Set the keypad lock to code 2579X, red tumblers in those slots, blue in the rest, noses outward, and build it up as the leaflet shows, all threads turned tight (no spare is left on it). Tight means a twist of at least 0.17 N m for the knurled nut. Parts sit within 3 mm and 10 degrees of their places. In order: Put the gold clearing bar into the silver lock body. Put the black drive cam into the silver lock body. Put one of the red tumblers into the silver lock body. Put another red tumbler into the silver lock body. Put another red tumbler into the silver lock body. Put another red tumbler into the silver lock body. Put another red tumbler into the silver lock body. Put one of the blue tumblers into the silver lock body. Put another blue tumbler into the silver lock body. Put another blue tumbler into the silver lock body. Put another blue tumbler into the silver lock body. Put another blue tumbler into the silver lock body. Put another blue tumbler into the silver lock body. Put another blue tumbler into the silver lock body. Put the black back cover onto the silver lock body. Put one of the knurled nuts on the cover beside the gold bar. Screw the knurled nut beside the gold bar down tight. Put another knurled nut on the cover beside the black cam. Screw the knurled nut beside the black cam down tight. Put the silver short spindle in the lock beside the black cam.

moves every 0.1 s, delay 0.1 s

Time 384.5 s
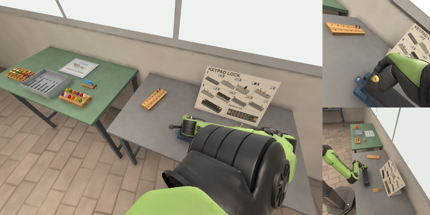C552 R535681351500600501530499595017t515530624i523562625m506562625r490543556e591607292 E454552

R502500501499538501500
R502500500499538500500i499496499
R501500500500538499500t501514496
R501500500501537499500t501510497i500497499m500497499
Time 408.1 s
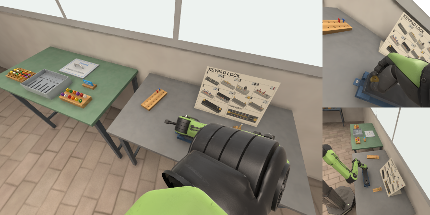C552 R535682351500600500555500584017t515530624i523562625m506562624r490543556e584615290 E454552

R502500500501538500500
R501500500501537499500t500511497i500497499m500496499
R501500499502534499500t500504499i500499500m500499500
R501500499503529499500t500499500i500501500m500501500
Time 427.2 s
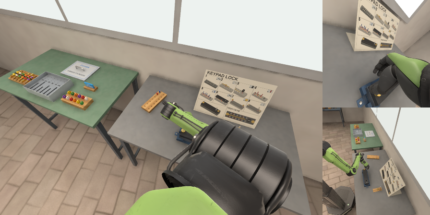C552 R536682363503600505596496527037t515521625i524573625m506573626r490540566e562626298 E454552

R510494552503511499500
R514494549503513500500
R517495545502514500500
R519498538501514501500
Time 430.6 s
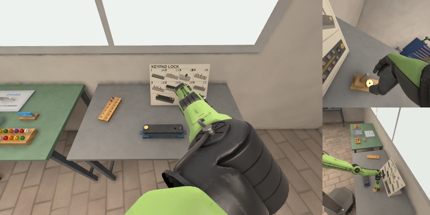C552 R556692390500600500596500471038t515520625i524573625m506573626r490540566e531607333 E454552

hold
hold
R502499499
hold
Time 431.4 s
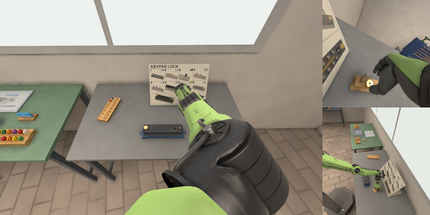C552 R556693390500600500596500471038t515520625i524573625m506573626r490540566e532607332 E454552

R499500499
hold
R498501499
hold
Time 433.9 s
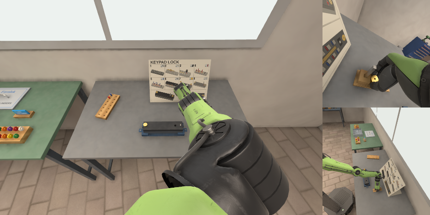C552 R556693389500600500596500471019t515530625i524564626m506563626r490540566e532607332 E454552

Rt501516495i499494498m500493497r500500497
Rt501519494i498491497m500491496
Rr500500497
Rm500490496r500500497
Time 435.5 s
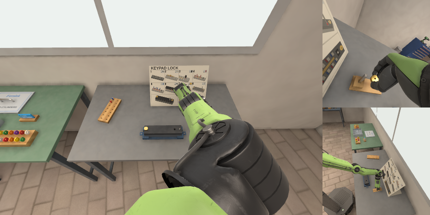C552 R556693389500600500596500471017t515532624i524564625m506562626r489543556e532607332 E454552

hold
hold
R511499498499499499500
R523499496498497497500
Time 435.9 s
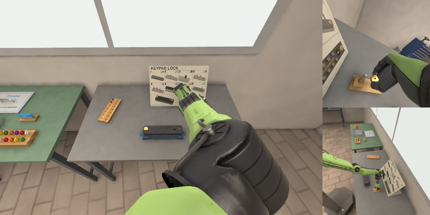C552 R556693389500600500596500471017t515532624i524564625m506562626r489543556e532607332 E454552

R537498494496495495500
R546495493496494493500
R552493493495493492500
R551491494495491492500
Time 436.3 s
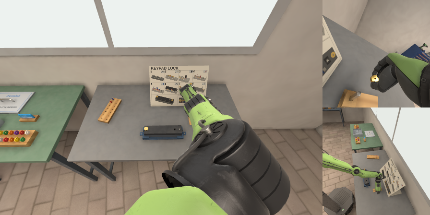C552 R570692387507600495597492477017t515532624i524564625m506562626r489543556e539609330 E454552

R550488496495490492500
R550486497495490492500
R549483499495488491500
R547481502495486491500
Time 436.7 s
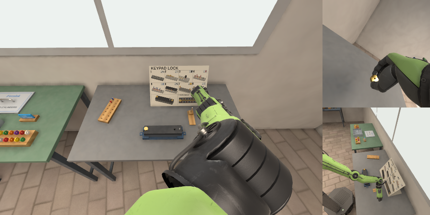C552 R592687385519598490598480492017t515532624i524564625m507562626r489543556e551609327 E454552

R543479504495485491500t501513496i499492498m499493497
R538478507495485491500t501514496
R531478509495484492500
R525479511496484492500
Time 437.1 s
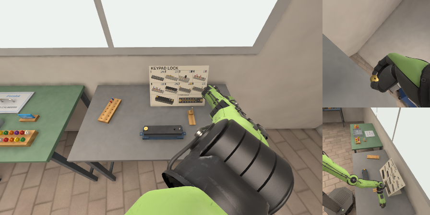C552 R609680387532594489594469511016t515532624i524564625m506561625r489543556e563607323 E454552

R519481512496483493500
R514483513496483494500t501512497i499493498m500495498
R508484514496483494500
R504486514496483495500
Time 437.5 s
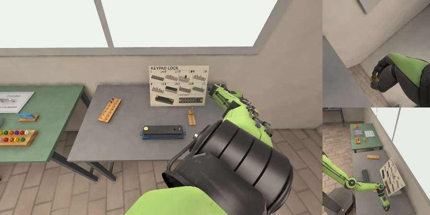C552 R620671392546589493583460539016t515532624i524564625m506561625r489543556e572603320 E454552

R500487514496482495500
R496490513495482496500
R492492512495482496500
R488494512496483497500
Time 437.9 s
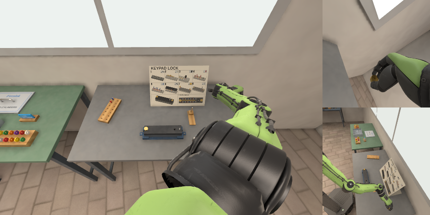C552 R621665398552585499569458558016t515532624i524564625m506561625r489543556e579599317 E454552

R485495511496482497500
R482498509495482498500
R480500507495482498500
R478502506495482499500
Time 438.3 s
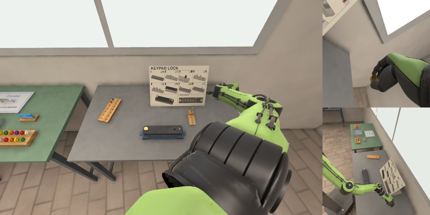C552 R616663403555583507550460577016t515532624i525564625m506561625r489543556e584595315 E454552

R475503504495482500500
R473505502495483500500
R471507499494483501500
R470508497494482501500
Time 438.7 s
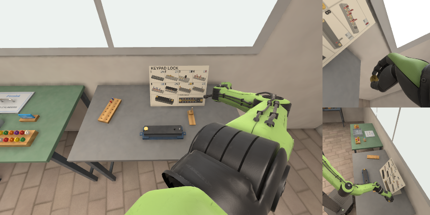C552 R604664405553583516524467591016t515532624i525564625m506561625r489543556e587591314 E454552

R469509493494482502500
R467510490494482502500t501513496i498492498
R466511488493483503500
R466512486493483503500t501512497
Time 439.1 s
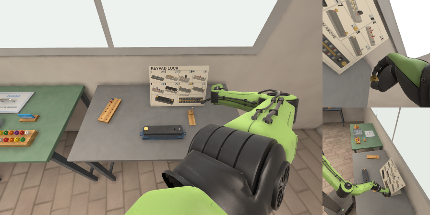C552 R593667403547586521503475597016t515532624i524564625m506561625r489543556e590587314 E454552

R465512482493483504500
R465511479493483504500
R465511476493483505500
R465511474492484505500t501513496
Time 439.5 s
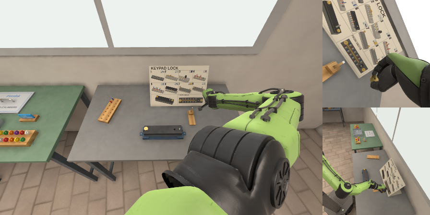C552 R576673396537590523477485596016t515532625i524564625m505561625r489543556e592584313 E454552

R464510471492484506500t501514496m501494498
R464509469492484506500t502516495i498491497
R465508466492485507500t501514496
R466507464491485507500t501516495
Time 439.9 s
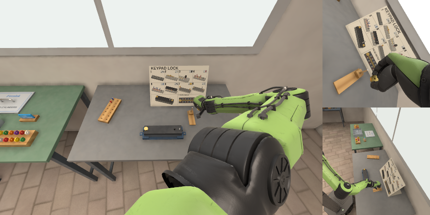C552 R560678384525595519455493589016t515532625i524564625m506562626r489543556e593581313 E454552

R467505461491485508500t502518494i498490497m499492497
R468504460491485508500
R469502459491486508500
R471500459491487508500m500493497
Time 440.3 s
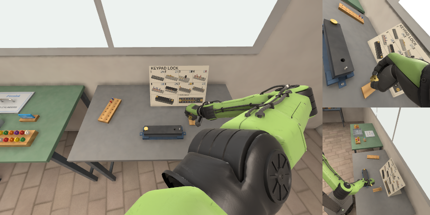C552 R546680368511599511437498578016t515532625i523564625m506561626r489543556e594579313 E454552

R477499465492490507500
R484498475494493505500t501514495i499491497m500494497
R492499487497496503500t501513496i499492497m500495498
Rt500512496
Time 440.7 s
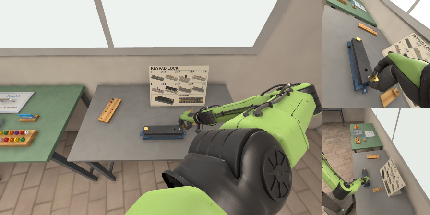C552 R536680354501600502427500568016t516532625i523564625m506561626r489543556e595577313 E454552

Ri499493498
hold
hold
hold
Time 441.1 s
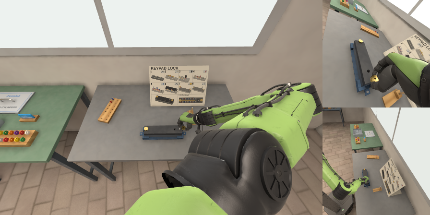C552 R535680352500600500425500566016t515532624i524564625m506561625r489543556e595577312 E454552

hold
hold
R499499500
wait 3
B504500499
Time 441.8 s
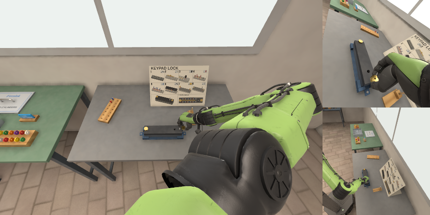C552 R535680352500600500425500567016t515532624i524564625m506561626r489543556e595577313 E454552

B514500497
B524500496
R498501502 B526500498
B516500501
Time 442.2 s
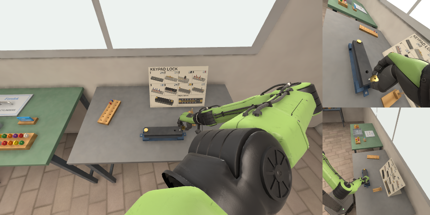C552 R534680352499600501425499567016t515532624i524564625m506561625r489543556e594577314 E454552

hold
R503498496500500500500
hold
hold
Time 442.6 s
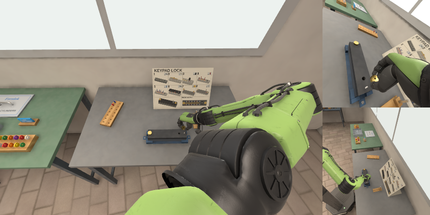C552 R535680352500600500425500567016t515532624i524564625m506561626r489543556e596576312 E454552

R498501502
hold
Rt502512497i498492498m501495498
hold
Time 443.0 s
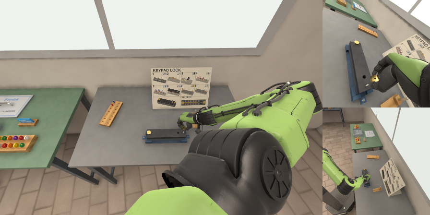C552 R535680351500600500425500567016t515532624i524564625m506561626r489543556e595576312 E454552

hold
hold
R501504499501499501500
R503507497502498501500
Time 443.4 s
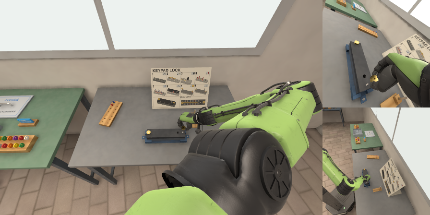C552 R535680352500600500425500567017t516531625i524564625m507561625r489543556e595576314 E454552

R503505496
hold
hold
hold
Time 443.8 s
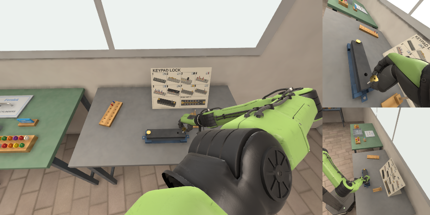C552 R536682351499600502424498565017t516531625i524564625m507561625r489543556e596579310 E454552

R499500501
hold
hold
R500500500500500501500
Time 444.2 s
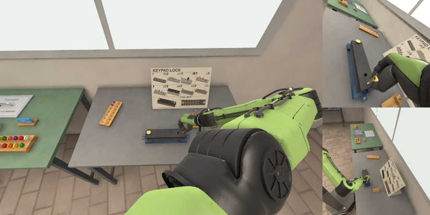C552 R536682351499600502424498565017t516531625i524564625m507561625r489543556e596579310 E454552

R499500500
R499500500500500500500
hold
hold
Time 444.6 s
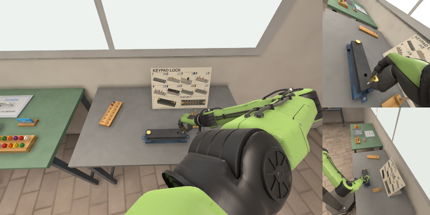C552 R536682351498600502424498565017t516531625i524564625m507561625r489543556e596579310 E454552

R500502500
R500507500e500507500
R500512500e500513500
R500513500e500513500
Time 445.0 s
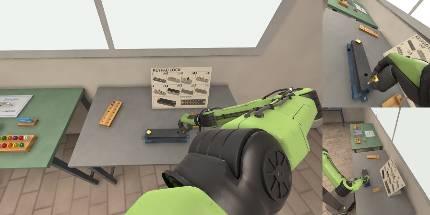C552 R536682351499600502424498565017t516531625i524564625m507561625r489543556e596579310 E454552

Re500508500
R499502500
hold
hold
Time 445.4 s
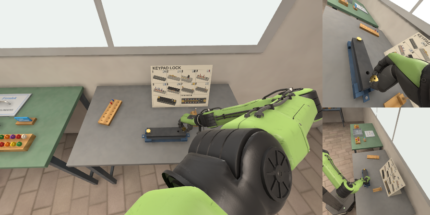C552 R536682351499600501424498565017t516531625i524564625m507561625r489543556e596579310 E454552

hold
R500499500
hold
R500499500
hold
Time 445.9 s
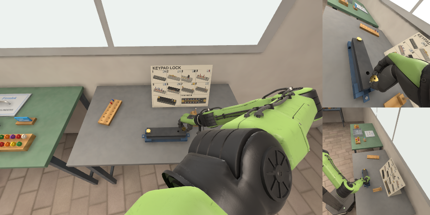C552 R536682351499600501424498565017t516531625i524564625m507561625r489543556e596579310 E454552

hold
R501501500
R501505500e500504501
R500507500e499507502
R499506500e499506502
Rt500513496m500496498
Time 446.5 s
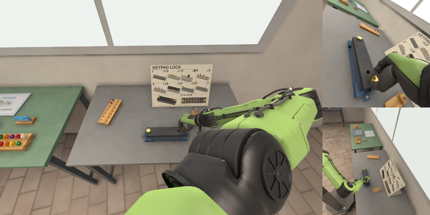C552 R536682351499600501424498565017t516531625i524564625m507561625r489543556e596579310 E454552

Rt501515495
hold
Rt501514496m499495498
Ri499491497
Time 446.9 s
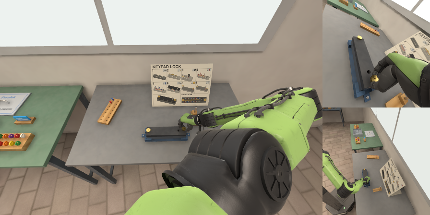C552 R536682351499600501424498565016t515532624i524564625m507562625r489543556e596579310 E454552

R500502500
R500505500t501512497i499492497e500505501
R500507500e499506502
Re499504502
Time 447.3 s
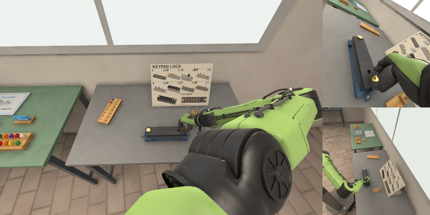C552 R536682351499600501424498565016t515532624i524563625m506562625r489543556e596579310 E454552

R500502500500500500500
Rt502514496i498492498
Rt502516495m500494498
Rt503518494i498490497
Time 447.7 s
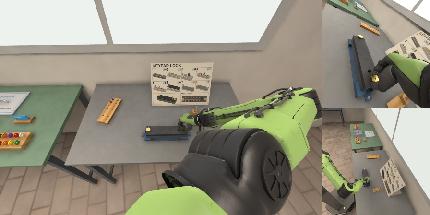C552 R536682351498600502424498565016t515532624i524563625m506561625r489543556e596579310 E454552

R500501500499501500500t502513496i498493498m500495498
R500502500499509500500t501504499i499497499m500498499
R499502500499518499500t500499500i500499500m500499500
R499502500499526499500t500501500i501500500m500500501
R500501500499530500500
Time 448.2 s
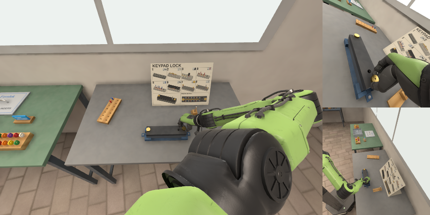C552 R535682351499600501433499574018t514530625i524563625m505561625r489543556e597581309 E454552

R500500500500532500500i500499500
R500500499500532500500m500499499
R499500499501532500500t502503500
R499500499501531500500
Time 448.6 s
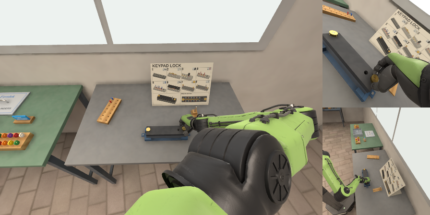C552 R536682351499600500466499594018t513530625i525564625m505562626r489543556e597590301 E454552

R498501500500531500500t503503499i499499499m500499499
R498501501500531499500t504503499
R498501501499532499500t504503499i499498499
R499500502499532500500t505503500
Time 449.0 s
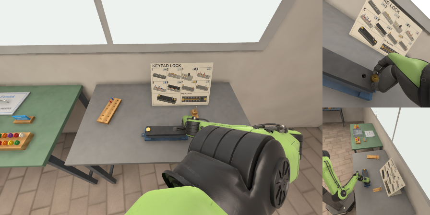C552 R536682351500600501517499599018t513531624i524565625m505562625r489543556e592605293 E454552

R499500502499532500500t505504500i499499500m501499500r501498510
R500500502500532500500t504508498i499498499m501497499r501498508
R500500502500533500500t503511497i499496499m500496499r500500502
R500500503500533500500t503509497r500500497
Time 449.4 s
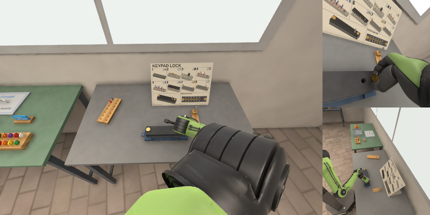C552 R535682351500600499554501584017t513531624i524565625m506562625r490541561e581617290 E454552

R500500503501532499500t503508498m500498499r500500497
R500500502502531499500t502506498i499498499r500500499
R500500501503529499500t501502500i500499500m500499500r500500501
R500500501504525499500t500499500i500501500m500501500
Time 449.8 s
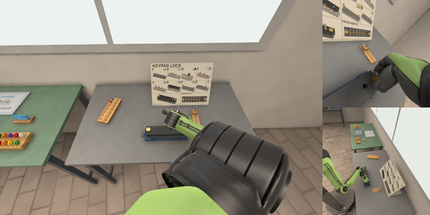C552 R535682351500600501589500545016t512532624i524565625m506561625r490541560e570625292 E454552

R501500501503515499500t501498500i500502500m500502500
Rt501497500i500503500m500503500
Rt502496500i500504500m500504500
Rt503493500i500504500m500507500r500500502
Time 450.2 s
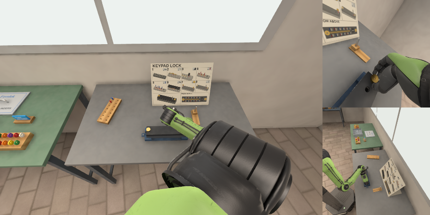C552 R535682351501600504597498523021t511529624i524567625m506563625r490541561e565627293 E454552

Rt504493500i500501500r500500504
R500500501499498500500t504494500
R501498501498485500500t503496501
R501497502497471500500r500499501
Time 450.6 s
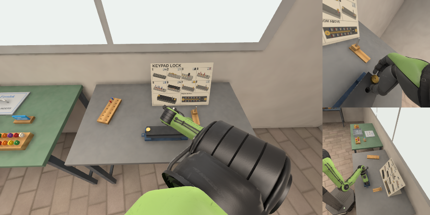C552 R535682351501600504597498524033t515522624i524570625m506570625r490541565e565627293 E454552

R501497501497459500500t499501500
R500499500498453500500t499503500
R500500500500451500500
R499501500501452500500
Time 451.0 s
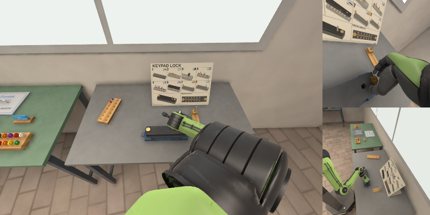C552 R536681351501600500571500571034t516522624i524570625m506570625r490540566e578620291 E454552

R499501499502454501500
R500500499501457501500
R500499500500459501500
R499500501499460501500t499504500i500497500m500496500
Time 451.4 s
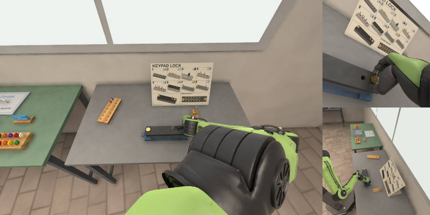C552 R536682351500600502511498599032t516523624i524570625m506570625r490540566e593602294 E454552

R498500501498459501500t499505500
R498501500498458500500t500505500i500496500m500496500
R499502500501458499500t500505500i500496500m500496500
R499501499504459499500m500496500
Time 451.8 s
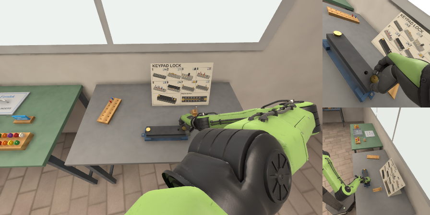C552 R536682351500600500453500588024t515527624i524567625m506566625r490540566e597584305 E454552

R499501498507464498500t500501499i500501500m501500500
R499501498508473497500t501507498i499498499m500499499r500501499
R499501499502494499500t501513496i499494498m500496498r500500497
R499500501495515502500t501515495i499493498m500494497r500500497
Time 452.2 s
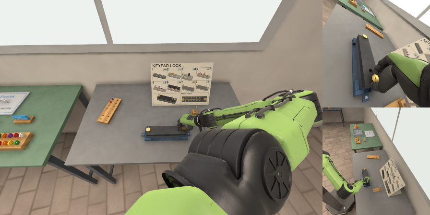C552 R536682351501600509415496553020t515530624i524565625m506564625r490540565e596580309 E454552

R499500502492530504500t501515496i499493499m500494498r500500497
R500499502494537503500i499493498r500500497
R500499501497540502500r500500497
R499499500499540501500t506514496r500501497
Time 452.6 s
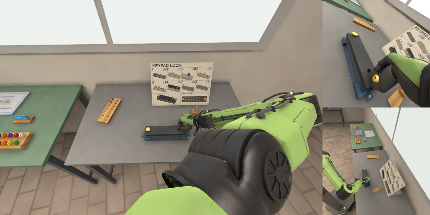C552 R536682351500600502433499574016t512532624i524564625m506561624r490540562e597582308 E454552

R499499499501539501500i499493499r500501497
R499500500501538500500t506513496i499494499
R498500500501538499500m500497499r500501498
R498500501500538499500t505511497m500498500
